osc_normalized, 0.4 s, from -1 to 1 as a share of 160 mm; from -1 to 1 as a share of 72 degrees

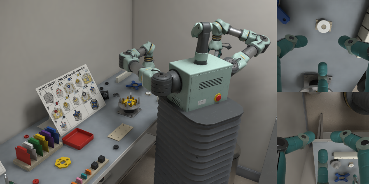R 332 -394 269, 0 0 -100, 0 100 0, 30, tips 0 -23 147, 20 11 146, -20 12 146. L 557 -24 111, -1 0 -100, -37 -93 0, 57, tips 0 37 146, 32 -18 146, -31 -18 146. Base. Camera -1024 949 1004, 77 -44 -47, -49 -87 1

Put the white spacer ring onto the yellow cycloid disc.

[0.000, 0.002, 0.001, 0.000, 0.000, 0.000, 0.57, 0.000, 0.000, 0.000, 0.000, 0.000, 0.000, 0.000, 0.000, 0.000, 0.007, -0.012, -0.101, 0.001, 0.002, 0.000, 0.35, 0.000, -0.033, -0.001, -0.027, 0.015, 0.002, 0.027, 0.013, -0.001, 0.000, 0.000, 0.000]
